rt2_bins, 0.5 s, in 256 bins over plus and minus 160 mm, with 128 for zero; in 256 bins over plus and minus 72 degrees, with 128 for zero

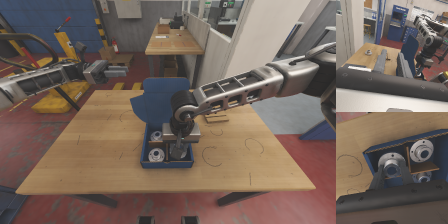R 322 -39 75, 0 0 -100, -1 100 0, 34. L 542 173 268, 0 -100 0, -100 0 0, 26. Base. Head 0 45. Camera 122 0 465, 71 0 -71, 0 -100 0

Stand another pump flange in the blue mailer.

0 128 128 95 128 128 128 255 128 128 128 128 128 128 195 128 128 128 128 128
